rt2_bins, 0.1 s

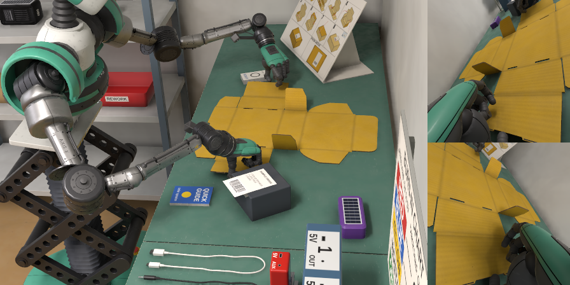R 537 -109 11, 10 10 -99, 65 74 14, 31, tips 15 15 107, 16 78 108, 7 43 74, -10 40 66, -21 39 60. L 591 388 18, 6 -14 -99, -49 86 -15, 31, tips 14 -15 107, 16 -78 107, 6 -44 74, -10 -40 66, -21 -39 60. Base. Camera 708 -1508 982, -15 84 -53, 99 13 -8

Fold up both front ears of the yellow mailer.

0 128 129 131 132 125 128 176 128 128 128 128 128 128 128 128 128 128 128 128 128 128 128 128 127 131 125 126 128 175 128 128 128 128 128 128 128 128 128 128 128 128 128 128 128 128 128 128
